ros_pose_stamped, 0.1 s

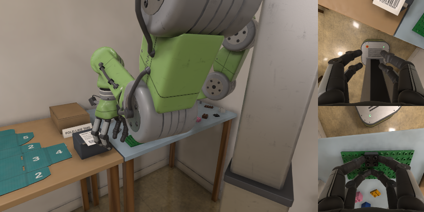R 364 -220 31, 3 -1 -100, 39 92 0, 25, tips 18 -19 146, 18 22 146, -18 5 146, -18 -5 146. L 308 73 144, 0 0 -100, 0 -100 0, 42, tips 18 29 147, 18 -29 147, -18 -29 147, -18 29 147. Base. Camera -109 461 467, 49 -80 -34, -84 -53 3
right_pose: {position: {x: 0.3645, y: -0.2196, z: 0.0315}, orientation: {x: 0.200, y: 0.980, z: -0.001, w: 0.014}}
right_gripper: {position: 0.0248}
right_thumb: {thumb_x: 0.0184, thumb_y: -0.0189, thumb_z: 0.1458}
right_index: {index_x: 0.0184, index_y: 0.0219, index_z: 0.1458}
right_middle: {middle_x: -0.0184, middle_y: 0.0046, middle_z: 0.1455}
right_ring: {ring_x: -0.0184, ring_y: -0.0047, ring_z: 0.1455}
left_pose: {position: {x: 0.3083, y: 0.0729, z: 0.1437}, orientation: {x: -1.000, y: 0.000, z: 0.000, w: 0.000}}
left_gripper: {position: 0.0418}
left_thumb: {thumb_x: 0.0184, thumb_y: 0.0291, thumb_z: 0.1466}
left_index: {index_x: 0.0184, index_y: -0.0287, index_z: 0.1465}
left_middle: {middle_x: -0.0184, middle_y: -0.0287, middle_z: 0.1465}
left_ring: {ring_x: -0.0184, ring_y: 0.0287, ring_z: 0.1465}
base: {forward: 0.0000, left: 0.0000, turn_left: 0.000}

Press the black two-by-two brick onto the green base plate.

right_pose: {position: {x: 0.3632, y: -0.2205, z: 0.0301}, orientation: {x: 0.200, y: 0.980, z: -0.001, w: 0.014}}
right_gripper: {position: 0.0102}
right_thumb: {thumb_x: 0.0184, thumb_y: 0.0083, thumb_z: 0.1321}
right_index: {index_x: 0.0184, index_y: -0.0180, index_z: 0.1238}
right_middle: {middle_x: -0.0184, middle_y: -0.0318, middle_z: 0.1186}
right_ring: {ring_x: -0.0184, ring_y: 0.0318, ring_z: 0.1186}
left_gripper: {position: 0.0414}
left_thumb: {thumb_x: 0.0184, thumb_y: 0.0290, thumb_z: 0.1466}
left_index: {index_x: 0.0184, index_y: -0.0285, index_z: 0.1465}
left_middle: {middle_x: -0.0184, middle_y: -0.0285, middle_z: 0.1465}
left_ring: {ring_x: -0.0184, ring_y: 0.0285, ring_z: 0.1465}
